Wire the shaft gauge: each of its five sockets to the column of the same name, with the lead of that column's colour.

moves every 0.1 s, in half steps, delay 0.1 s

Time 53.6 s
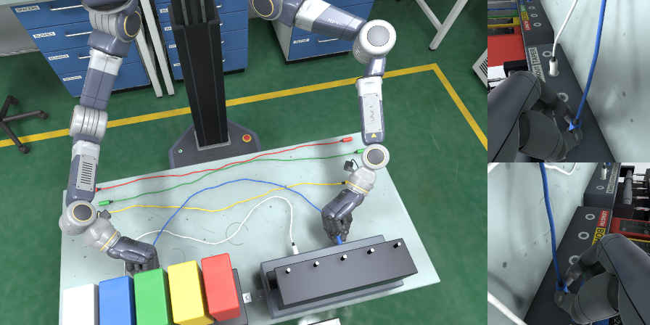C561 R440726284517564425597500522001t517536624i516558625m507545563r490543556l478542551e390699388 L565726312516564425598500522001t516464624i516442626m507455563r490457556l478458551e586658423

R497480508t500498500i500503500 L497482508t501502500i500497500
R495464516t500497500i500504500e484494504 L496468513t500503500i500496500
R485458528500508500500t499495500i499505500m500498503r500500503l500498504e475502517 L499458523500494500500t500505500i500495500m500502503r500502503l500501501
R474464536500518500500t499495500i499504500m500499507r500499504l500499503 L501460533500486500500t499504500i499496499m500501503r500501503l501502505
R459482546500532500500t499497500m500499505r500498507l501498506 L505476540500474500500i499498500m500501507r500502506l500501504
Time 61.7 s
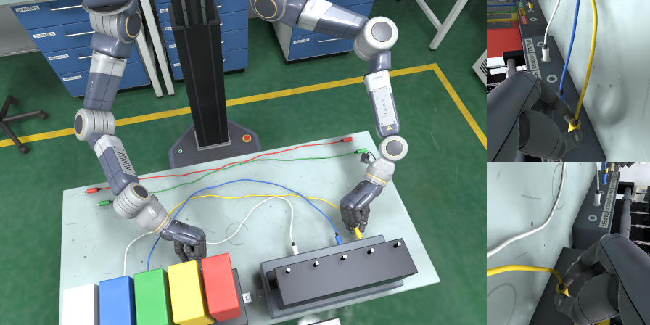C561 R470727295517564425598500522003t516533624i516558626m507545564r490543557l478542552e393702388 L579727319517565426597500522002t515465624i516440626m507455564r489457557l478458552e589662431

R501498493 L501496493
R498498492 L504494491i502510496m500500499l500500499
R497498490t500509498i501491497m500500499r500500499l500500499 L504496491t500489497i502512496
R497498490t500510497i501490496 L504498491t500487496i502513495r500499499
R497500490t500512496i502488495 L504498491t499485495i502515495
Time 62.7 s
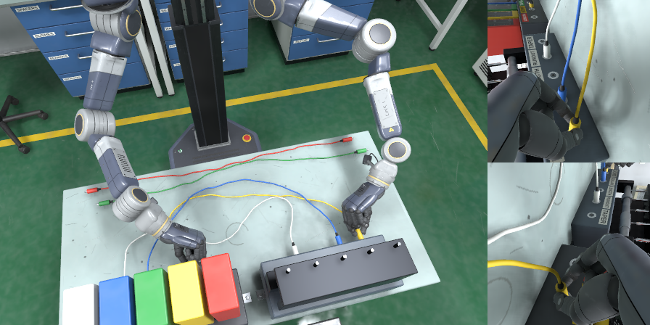C561 R470726293517564425598500522002t517534624i517557625m507545563r490543556l478542551e394700386 L580726317517565426598500522000t516464624i516441625m507455563r490457556l478458551e588662429

Rt501527489i504474488 L503500494t501474489i506528487
R500500491t503535483i506466481 L505498493t502465482i507535480
R499500489t503535482i507466480 L507498492i508536479
R497500486t503536481i507466480 L508498489t503464481
R496500484 L508498485
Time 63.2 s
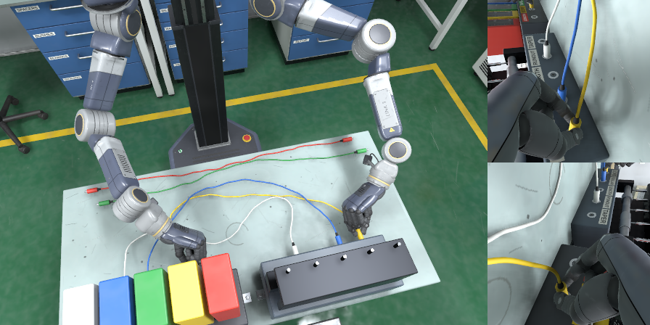C561 R470726293517564426598500522001t517535624i516556625m507545563r490543556l478542551e395700386 L580726317516565426598500522000t516463624i516442625m507455563r490457556l478458551e588662428

R495500478t502535482 L509498482
R495502473 L512500480
R495502469 L515502476t501465482
R495500469t503535482i507465479 L513502477
R494502476 Lt503464481
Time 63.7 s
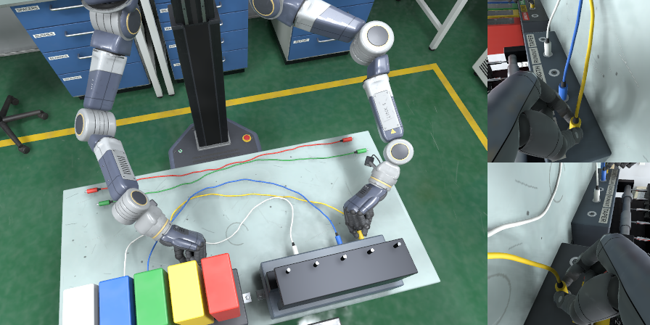C561 R470726291518565426597499523000t517535623i517557625m507545563r490543556l478542551e396699384 L580726316516565426598501521000t517463624i516442625m507455563r490457556l478458551e586663425

L510502481
hold
hold
R497502490t501519493i503481492 L503500494t501481492i503519492
R502502504t499500500i500499500e489502506 L499500503t499500500i500501500
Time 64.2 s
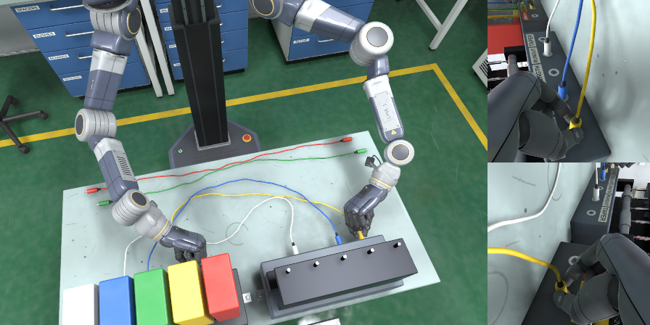C561 R470726291518565426597500523000t518535623i517557625m507545563r490543556l478542551e396699384 L580726316516565426598501521000t517463624i516442625m507455563r490457556l478458551e586663425

R500500504t500499500i500501500 L498498501t500501500i500499500
R500496504t501498500i500503500 L498494501t501502500i500497500
R497480508t501498500i500504500 L497480508t501502500i500496500
R493462517500502500500t499495500i499506500m500500502r500499502l500499501 L496464518t499506500i499494500m500500502r500501502l500501501
R476456533500510500500t498496500m500500504r500498504l501497503 L497458533500492500500t498506500i499496500m500503504r500502506l500500503
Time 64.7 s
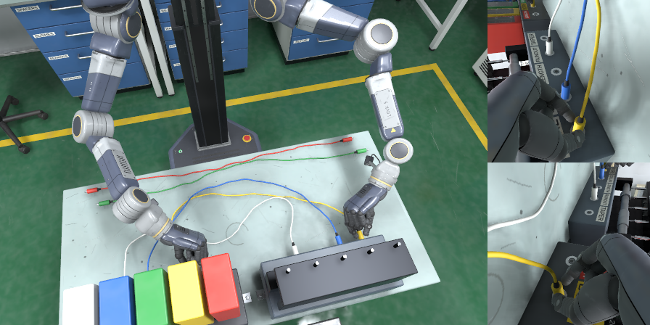C561 R470723292517564425598500521007t518531624i516561625m507545563r490543556l478542551e394699385 L580724316517565426597500522006t517467624i516437625m507455563r490457556l478458551e588661428

R458466545500522500500t498497500i499504500m500499504r500499503l501498505 L500462547499484498500t498504500m499501507r500501504l500501503
R437484556500536500500t498499500m499499507r500499506 L504478568497472499500m499500504r501503504l501502506
R421498561500546500500m499500504l500500502 L509494581498460501500m500500503r500502504
R414502565500552500500m500501504r500499505l500500502 L510502589501454502500m500500502r500501505l500500503
R411504567500554500500m500500502r500500502 L511504591500452500500m500500502l500500502
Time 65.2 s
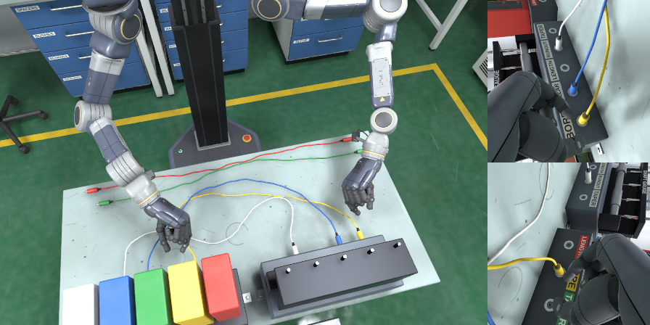C561 R454718306494564423600500492013t515528624i515566626m506544570r490540564l478539556e387707400 L583718333535564432589500546012t515472624i515434625m506457569r490460564l478461558e595651446

R408504566500554500500m500500502r500500502l501500502 L512504593500450500500m500500502
R407504564501554502500m500500502 L512502593500450500500m500500502
R409506563501554502500m500500502l500500502 L514502592502450499500m500500502l501500501
R409506563503556501500 L514504592502450499500m500500502
R409506563503556501500l500500501 L516504591500450500500m500499502
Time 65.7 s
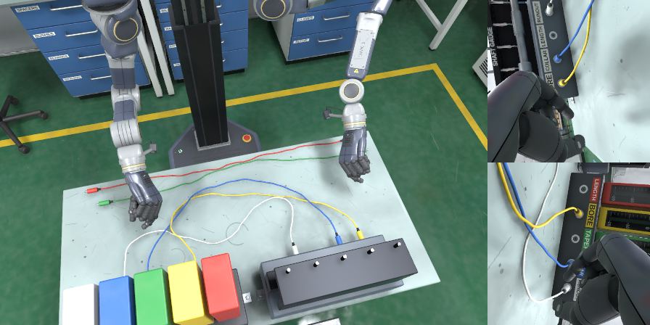C561 R428718323458564436583499444013t515527624i515566625m506544574r490540566l479539559e403722429 L587719359562565455558500581012t515472624i515434625m507458572r490460566l479461560e595639460

R407506564501554502500 L515504589500450500500
R407508564501554502500 L515504589502450499500
R414512561503552501500 L513508581501452497500e501524520
R436526542503548501500e561486527 L508520554501456497500e503540494
R464538521501542502500 L504532525500464500500e507554474
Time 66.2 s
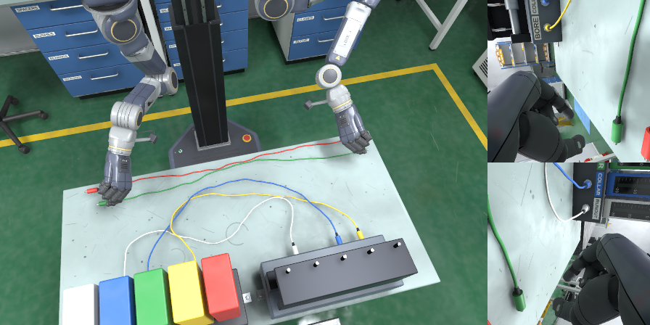C561 R403720341432565465545499411013t515527624i515566625m506544574r490540566l479539559e431722447 L592721384575565488516500599012t515472624i515434625m507457574r490460566l479461560e595641469

R486536507501528502500 L501532506500476500500
R496526502501516502500 L498522501501486497500
R498514501 L498510501
R498504501500502500500 L496500502500498500500
hold
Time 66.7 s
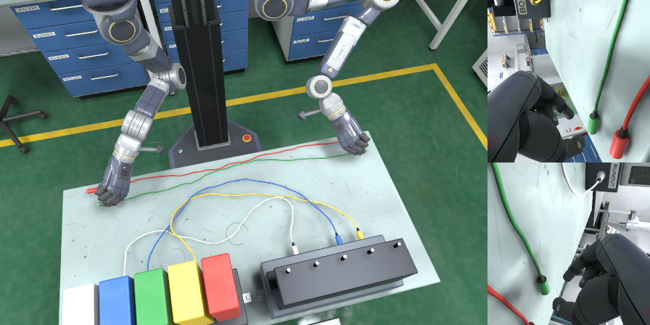C561 R400727343426564479528500404013t515527624i515566625m506544574r490540566l479539559e437720449 L593727386577564500499500600012t515472624i515434625m507457574r490460566l479461560e595652464

L498498501
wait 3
R496500502
hold
hold
R498500501 L498498501
hold
R498504501500502500500 L498500501500496500500
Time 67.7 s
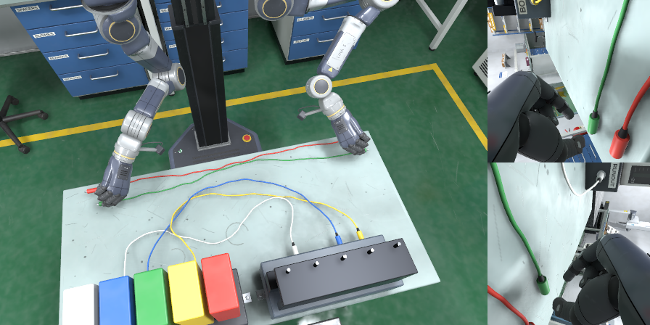C561 R400727343426564479528500404013t515527624i515566625m506544574r490540566l479539559e437720449 L593727386576565501499500600012t515472624i515434625m507457574r490460566l479461560e595652464

R497510499500506500500 L499502498500490500500
R497516499500506500500 L498508496500482500500
R497520499500506500500 L497512495499474498500
R497522499500506500500 L498514496500474500500
R496520502 L499516498500482500500
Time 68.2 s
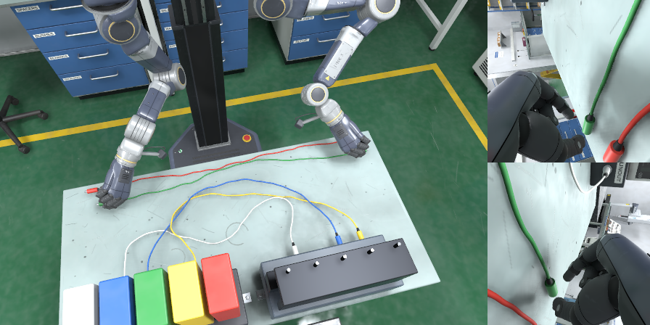C561 R400731342425564483523500403013t515527624i515566625m506544574r490540566l479539559e437720449 L593730386575565512484500599012t515472624i515434625m507457574r490460566l479461560e595658459

R496518502 L498518501e496516479
R498514501 L496520502500498500500
R498508501 L498516501
R498504501
hold
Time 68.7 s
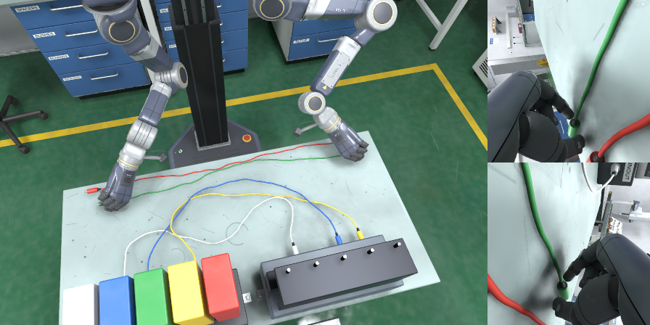C561 R400734342425564483522500402013t515527624i515566625m506544574r490540566l479539559e439719450 L593735386574565517478500598012t515472624i515434625m507457574r490460566l479461560e594663455

hold
Rt500504500i500495500 Lt500495500i500505500
hold
Rt500504500i500494500 Lt501495500i501505500
Rt500503500i501494500 Lt501495500i501506500
Rt500503501i501494500 Lt500496500
